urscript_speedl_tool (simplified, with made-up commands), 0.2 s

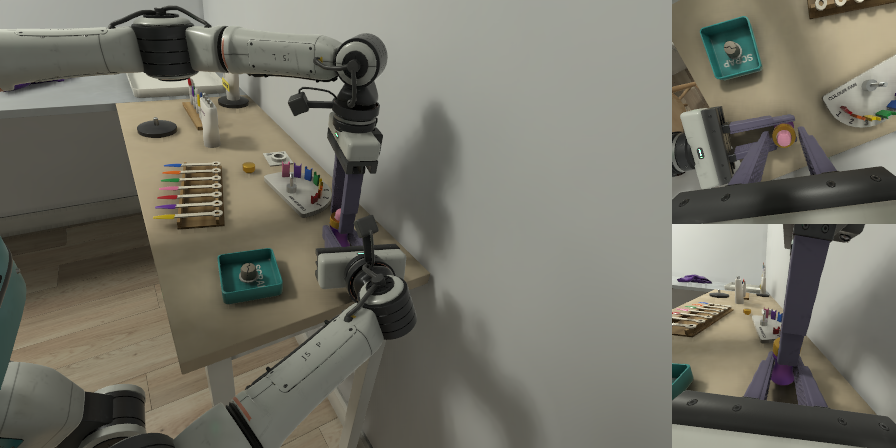R 44 416 553, -20 29 94, 98 0 21, 32. L 47 371 543, 0 100 0, -23 0 97, 51. Base. Camera 437, 6 58 81, 100 -10 0

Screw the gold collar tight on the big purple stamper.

right: speedl(in_tool([0.000, 0.000, 0.000, 0.00, 0.00, 0.00]), a=5)
right: rq_move(255)
left: speedl(in_tool([0.000, 0.000, 0.000, 0.00, 0.00, -2.05]), a=5)
left: rq_move(153)
set_base([0.000, 0.000, 0.00])
